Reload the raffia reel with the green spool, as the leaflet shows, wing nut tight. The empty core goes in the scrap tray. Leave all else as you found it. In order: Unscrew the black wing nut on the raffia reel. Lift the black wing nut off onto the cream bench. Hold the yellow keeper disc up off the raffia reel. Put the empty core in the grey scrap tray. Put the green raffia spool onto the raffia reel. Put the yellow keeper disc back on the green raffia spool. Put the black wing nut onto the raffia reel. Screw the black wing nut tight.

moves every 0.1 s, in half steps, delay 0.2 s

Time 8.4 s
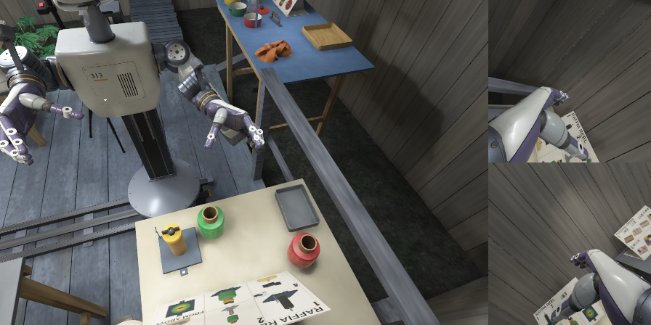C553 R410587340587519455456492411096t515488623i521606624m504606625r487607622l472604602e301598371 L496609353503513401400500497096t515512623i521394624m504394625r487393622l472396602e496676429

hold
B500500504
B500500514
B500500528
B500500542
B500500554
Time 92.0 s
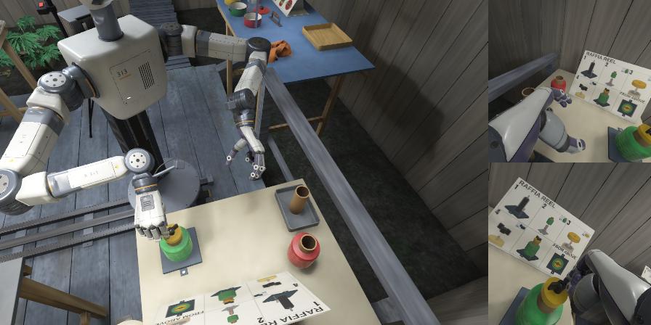C553 R447676325517594470519467408000t521545580i517549625m506544575r490540566l478539560e354641338 L501663373459569441417500556076t515499624i523408625m506408625r490460566l478461559e518636498

R528500537
R541500521
R547500503i500498499
R543500480
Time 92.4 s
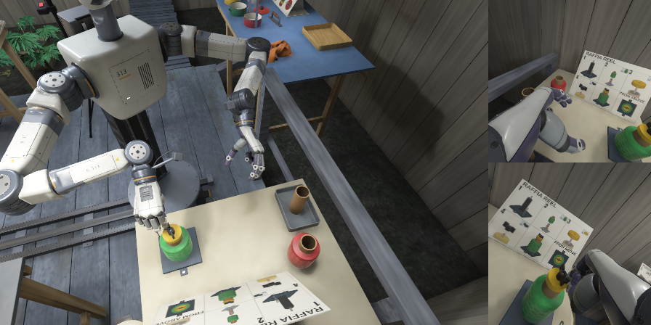C553 R447676332516594470519467408000t521545580i517550625m506544575r490540566l478539560e357641338 L501663373459569441417500556076t515499624i523408625m506408625r490460566l478461559e518636498

R532500463i500499500
R507500455i500500501e492492499
R487500456e472488497
R472500466i499504502
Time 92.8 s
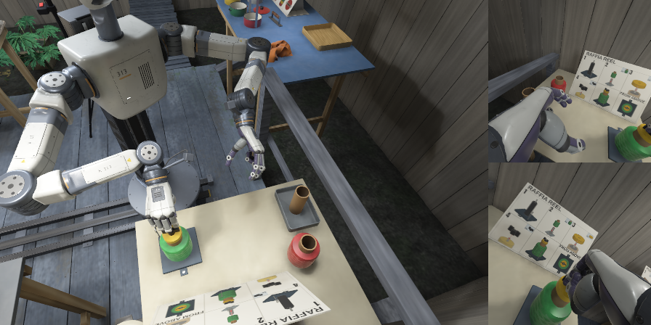C553 R455676329516594470519467408000t521545580i518544623m506544575r490540566l478539560e363642338 L501663374459569440417500556076t515499624i523408625m506408625r490460566l478461559e518636498

R469502479
R477502491i499504501
Ri499505502
hold
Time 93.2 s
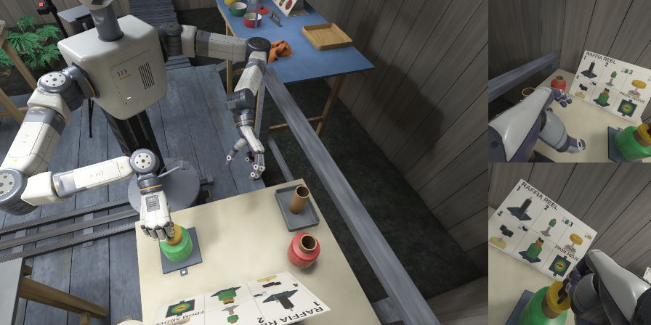C553 R451676324516594470519467408000t521544580i518545624m506544575r490540566l478539560e358641338 L501663374459569440417500556076t515499624i523408625m506408625r490460566l478461559e518636498

Ri499504501
hold
R497500500i500501500
R493500501i500499500
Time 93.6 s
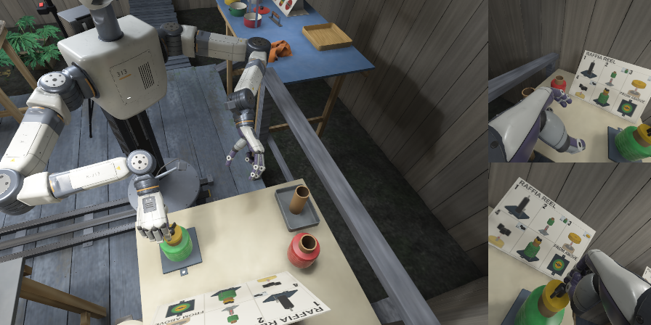C553 R450676323516594470519467408000t521544580i517550625m506544575r490540566l478539560e356641338 L501663374459569441417500556076t515499624i523408625m506408625r490460566l478461559e518636498

R490502503i500498500
R485502504
R485500504
R487500506i501497499
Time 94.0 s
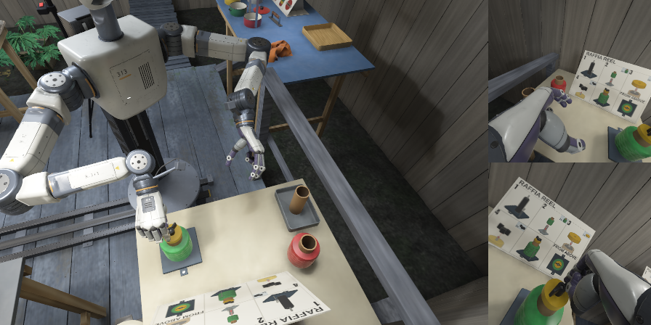C553 R449676323516594470519467408000t521544580i516552626m506544575r490540566l478539560e355641338 L501663374459569441417500556076t515499624i523408625m506408625r490460566l478461559e518636498

R489500509i501496499
R489500509
R492500509i500496499
R492500509i500494498
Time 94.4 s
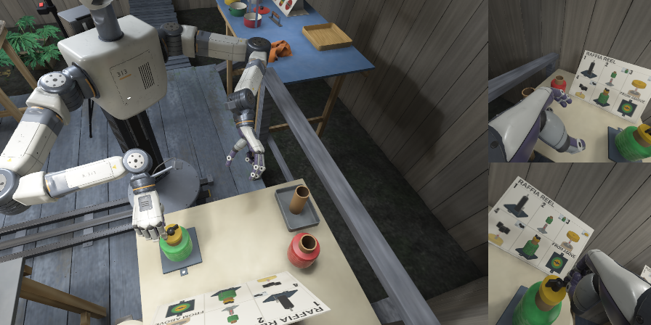C553 R447676324517594470519467408000t521544580i517552626m506544575r490540566l478539560e354641338 L501663373459569441417500556076t515499624i523408625m506408625r490460566l478461559e518636498

R492500509i500493498
R493500511
R492500512i502489496
R493500514i501490497
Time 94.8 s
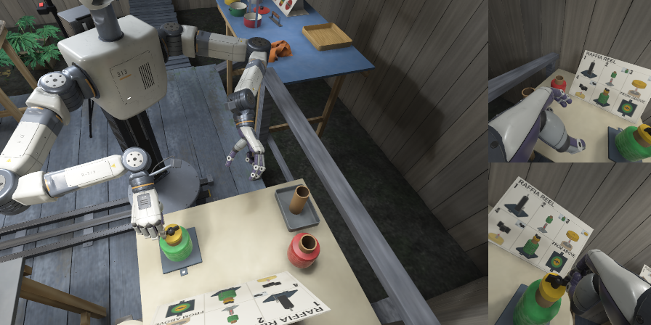C553 R446676326517594470519467408000t521544580i516553626m506544575r490540566l478539560e353641338 L501663373459569441417500556076t515499624i523408625m506408625r490460566l478461559e518636498

R494500515i502489496
R496502517i502489496
R495502519i502488496
R497502521501498502500
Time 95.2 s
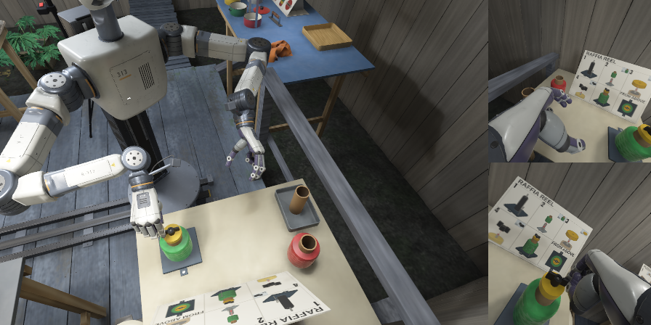C553 R445676326516594470519467408000t521544580i516553626m506544575r490540566l478539560e353641338 L501663373459569441417500556076t515499624i523408625m506408625r490460566l478461559e518636498

R497502521i502486495
R499500521
R499500521i503480493
R502500522i504478492
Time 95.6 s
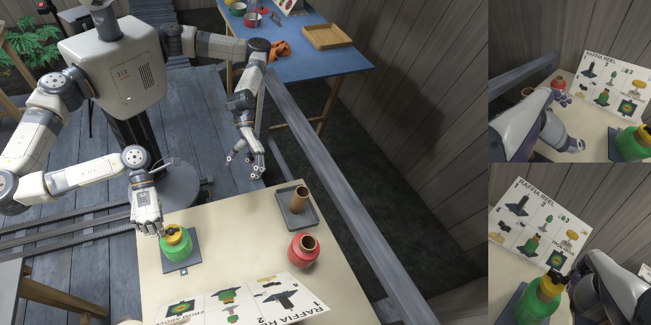C553 R445676328516594470519467408000t521544580i516556627m506544575r490540566l478539560e353641338 L501663373459569441417500556076t515499624i523408625m506408625r490460566l478461559e518636498

R503500523i504476492
R498496504500500500500i505475491
Ri505474490
Ri504475490
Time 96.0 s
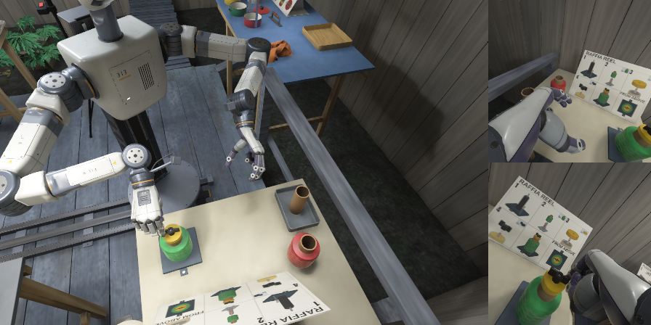C553 R445676328516594470519467407000t521544580i516558627m506544575r490540566l478539560e354641338 L501663373459569441417500556076t515499624i523408625m506408625r490460566l478461559e518636498

Ri504478490
Ri504478490
Ri504477490
hold
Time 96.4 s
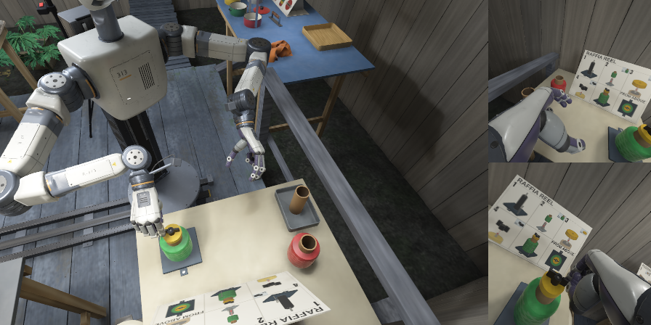C553 R445676327516594470518467407000t521544580i517551626m506544575r490540566l478539560e354641338 L502663373459569441417500556076t515499624i523408625m506408625r490460566l478461559e518636498

R506490511i504477489
R511482504
R510456502500498497500i505478489
R504428505501502494500
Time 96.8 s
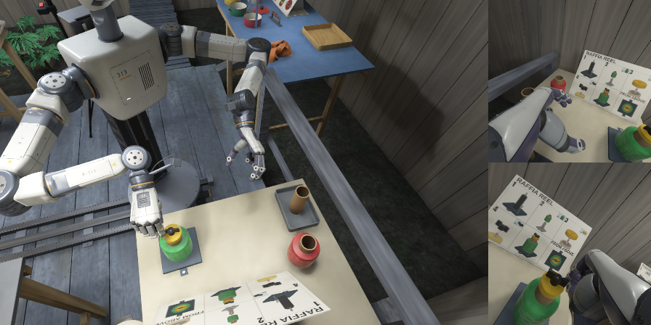C553 R445676326515594470518467407000t521544580i517548625m506544575r490540566l478539560e354641338 L501663373459569441417500556076t515499624i523408625m506408625r490460566l478461559e518636498

R492424499507508489500i504482491
R477442485513516481500i500501501
R469462471516520476500i499505503
R467474470518522475500i499504502e456488503
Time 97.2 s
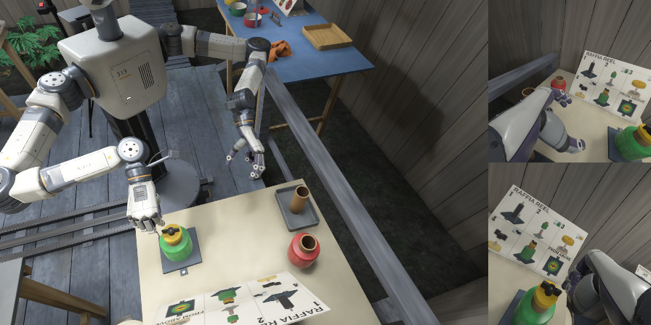C553 R446665326518594471515468406000t521543580i520535619m506544575r490540566l478539560e354638337 L501663374459569440417500556076t515499624i523408625m506408625r490460566l478461559e518636498

R467476473518522475500i499504502
R470476476516522476500i499502501
R470476476516522476500i500502501
R468480474518522478500i499502501
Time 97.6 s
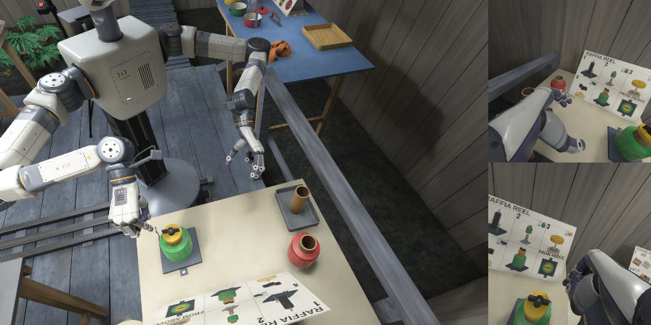C553 R440659321530593479497479402000t521544580i518544623m506544575r490540566l478539560e346636338 L501663373459569441417500556076t515499624i523408625m506408625r490460566l478461559e518636498

R470482473518520478500i500503501
R474484478515518480500
R480488485511514485500
R487490490507510489500
